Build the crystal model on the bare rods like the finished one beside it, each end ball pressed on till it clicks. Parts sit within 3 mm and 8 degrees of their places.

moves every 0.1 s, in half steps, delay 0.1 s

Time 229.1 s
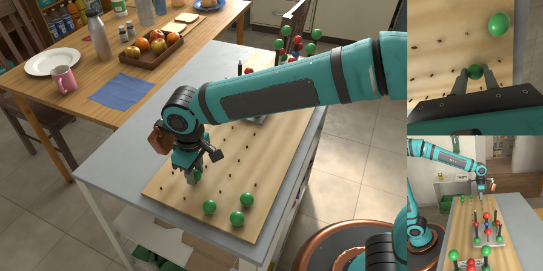C544 R483662379500600500452500412034

R538386552
R553396574
R564410589
R573428599
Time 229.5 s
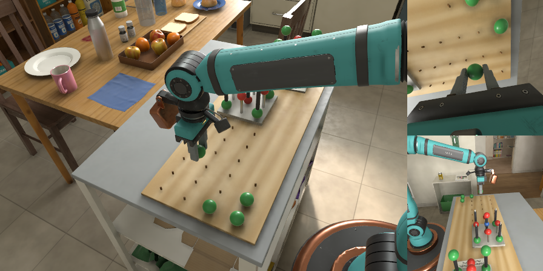C544 R490644388500600499452499412034

R579440606502500500500
R581454610
R583464614
R583472616
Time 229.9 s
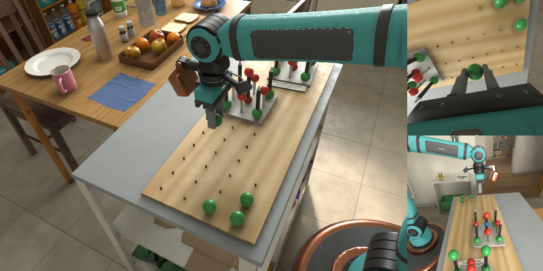C544 R502634406499600499452499412034

R586478618
R586484618
R586488618
R586492618
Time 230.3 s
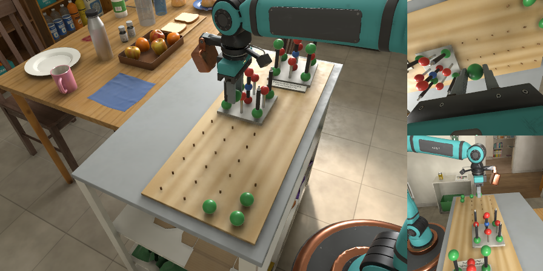C544 R516631425499600499452499412034

R586494618
R584496618
R583498616
R579500610
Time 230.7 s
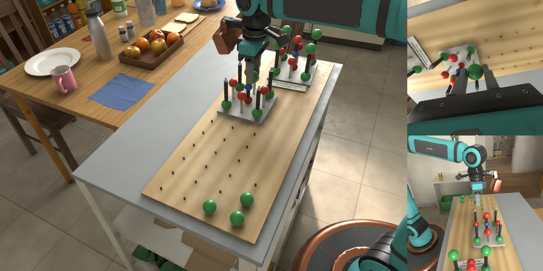C544 R530630444499600500452499412034

R573502601
R562504583
R549504566
R532508543
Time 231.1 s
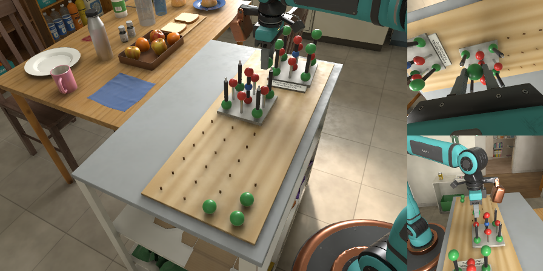C544 R542630460499600500452499412034

R519510523
R508508510
hold
hold
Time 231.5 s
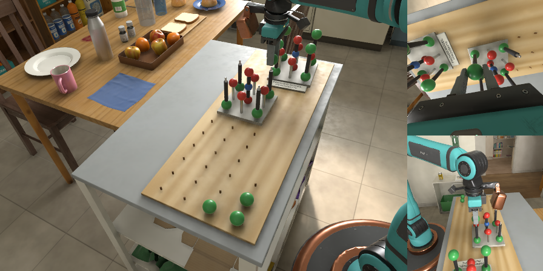C544 R546632465500600500452500412034

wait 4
R500498496
hold
hold
R500496496
hold
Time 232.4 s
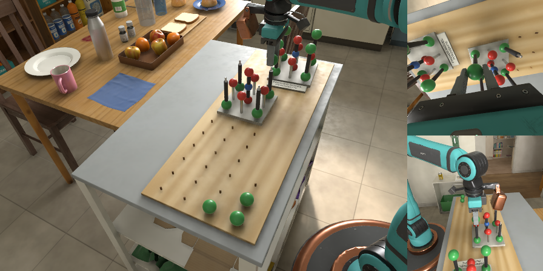C544 R545632465500600500452500412034

hold
R502508498
R502520498
R502528498
R502526498
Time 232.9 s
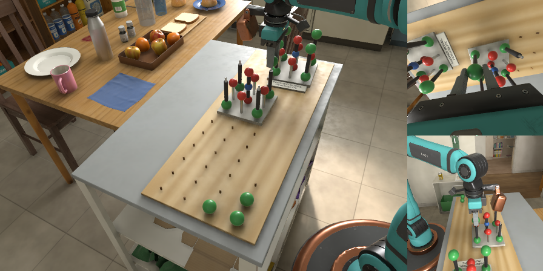C544 R546635465500600500452500412034

hold
R500506496
R500500496
hold
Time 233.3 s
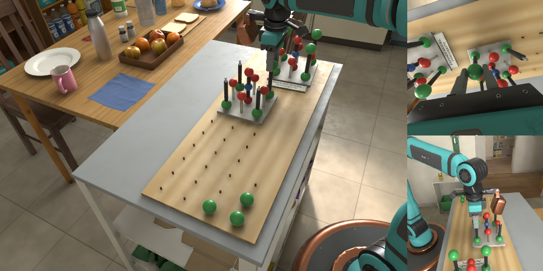C544 R545637465500600500452500412034

hold
R502498498500500500510
hold
hold
